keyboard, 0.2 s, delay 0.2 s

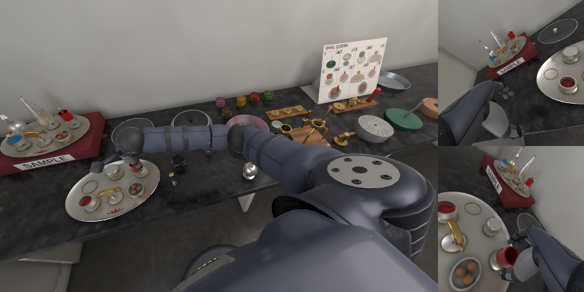R -323 528 328, 0 100 -1, -78 1 62, 54, tips 15 12 125, 24 81 126, 6 81 125, -10 41 61, -22 40 55. L -588 450 94, 0 100 0, 49 0 -87, 70, tips 15 -4 125, 24 -89 125, 6 -89 125, -10 -40 66, -21 -39 59. Base. Head -34 52. Camera 604, 0 79 62, 100 0 0

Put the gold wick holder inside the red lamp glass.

R> d10 r14 w11
